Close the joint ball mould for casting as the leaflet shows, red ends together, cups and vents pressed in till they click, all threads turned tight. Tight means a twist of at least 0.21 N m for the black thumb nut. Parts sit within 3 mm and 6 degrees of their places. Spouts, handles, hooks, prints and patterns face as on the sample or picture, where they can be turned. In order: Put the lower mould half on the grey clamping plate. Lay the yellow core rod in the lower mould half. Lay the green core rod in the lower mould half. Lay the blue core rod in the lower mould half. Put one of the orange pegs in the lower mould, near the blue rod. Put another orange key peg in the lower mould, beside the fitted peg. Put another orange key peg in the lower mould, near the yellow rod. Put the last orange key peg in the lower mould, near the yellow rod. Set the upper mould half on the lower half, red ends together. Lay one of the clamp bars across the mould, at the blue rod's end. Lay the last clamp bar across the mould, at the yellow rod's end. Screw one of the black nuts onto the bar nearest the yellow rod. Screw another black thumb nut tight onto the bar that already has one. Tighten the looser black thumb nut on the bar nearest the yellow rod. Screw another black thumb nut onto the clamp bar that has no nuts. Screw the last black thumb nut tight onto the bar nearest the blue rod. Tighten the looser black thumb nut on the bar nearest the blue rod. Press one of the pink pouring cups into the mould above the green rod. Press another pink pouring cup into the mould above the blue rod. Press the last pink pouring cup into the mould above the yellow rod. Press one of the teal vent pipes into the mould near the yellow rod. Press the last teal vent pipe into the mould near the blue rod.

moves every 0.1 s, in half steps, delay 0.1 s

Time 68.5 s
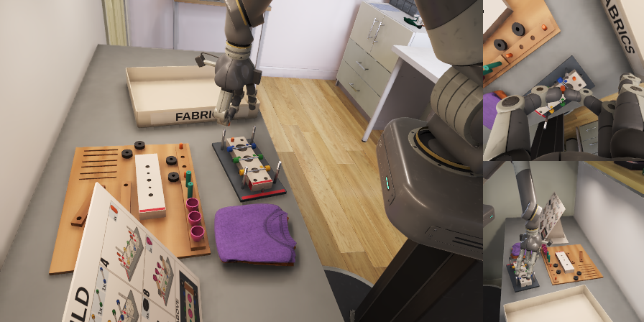C538 R509617439500600500538500593002t500485659i530608670m500511661r470605672e538483369

R554552541
R530556523502502499500i500499500r500496502
R510548509502502499500
R503532501i500498501r500497501
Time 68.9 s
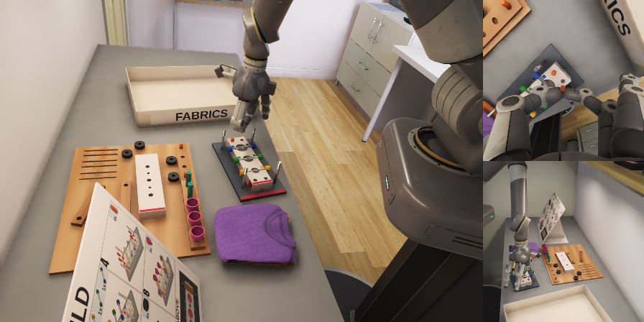C538 R518628446500600500541500591002t500485659i530607671m500511661r470599675e536486380

R500516500i500495503r500498501
R500506500
Rr500497501
hold
